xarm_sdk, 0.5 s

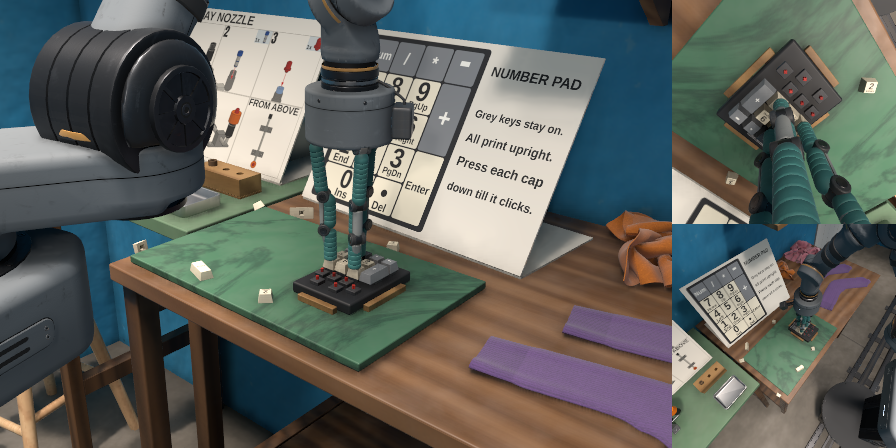R 494 -139 838, 0 0 -100, -97 24 0, 27. Camera -237 -482 1197, 83 41 -37, 44 -90 1
arm.set_servo_cartesian([493.8, -139.1, 837.9, 180.0, -0.2, -104.2])
arm.set_gripper_position(182)

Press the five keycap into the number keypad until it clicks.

arm.set_servo_cartesian([500.5, -122.9, 839.7, 181.3, 2.1, -104.1])
